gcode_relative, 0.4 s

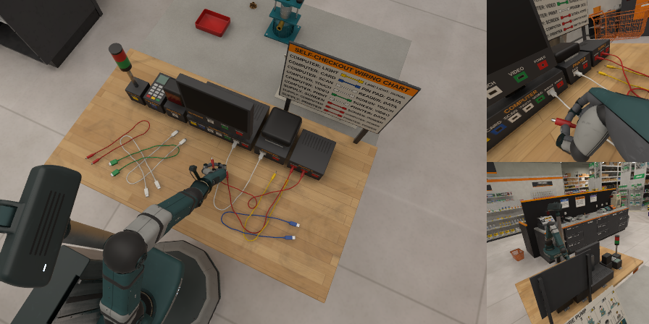R 49 594 915, -57 56 -61, 81 53 -27, 1, tips 18 34 107, 19 55 108, 6 45 62. Base. Camera 344 263 2088, -15 31 -94, 91 42 0

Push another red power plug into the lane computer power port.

G91 G1 X29.0 Y21.5 Z8.1 A-8.5 B7.4 C-11.2 S0.0
M100 (thumb) 0.1 2.1 -1.0
M100 (index) 0.2 -2.0 -1.0
